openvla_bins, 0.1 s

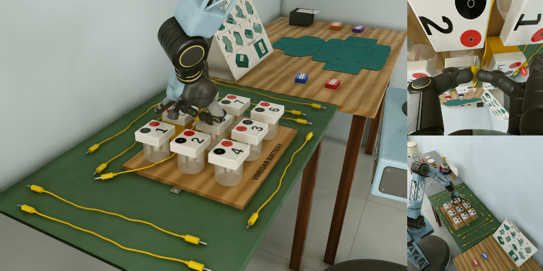R -13 -50 1050, 10 49 87, -86 -39 32, 4, tips 0 -15 157, 30 108 170, 0 12 160, -30 108 170. Base. Camera 598, 0 -87 -50

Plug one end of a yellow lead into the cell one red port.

127 132 129 128 129 127 0 128 128 128 128 128 128 128 128 128 128 128 128 128 128 128
